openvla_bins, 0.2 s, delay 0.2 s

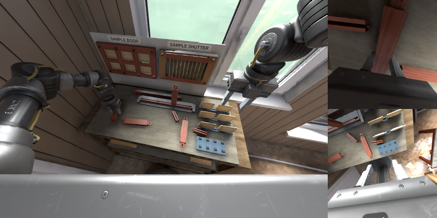R 260 -20 408, 0 58 81, 96 23 -17, 56. L -346 24 795, -1 65 76, 100 7 -5, 39. Base. Head 0 54. Camera 708, 0 -58 -81

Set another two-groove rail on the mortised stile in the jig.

128 128 128 128 128 128 129 148 116 124 155 134 127 0 128 128 128 128 128
